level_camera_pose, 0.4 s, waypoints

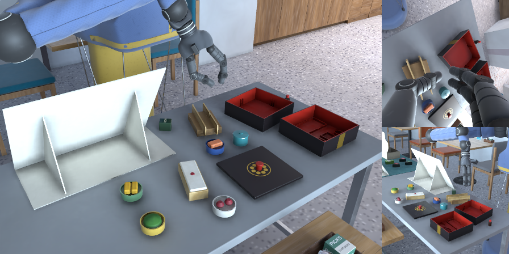R 80 499 1131, 49 87 4, 87 -49 -2, 13, tips 0 -19 177, 15 17 178, -15 17 178. Camera 653, 0 52 85, 100 0 0
R520625533549587504587451498013t500500500i500500500m500500500

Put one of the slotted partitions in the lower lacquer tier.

R511636534529593479593477527014
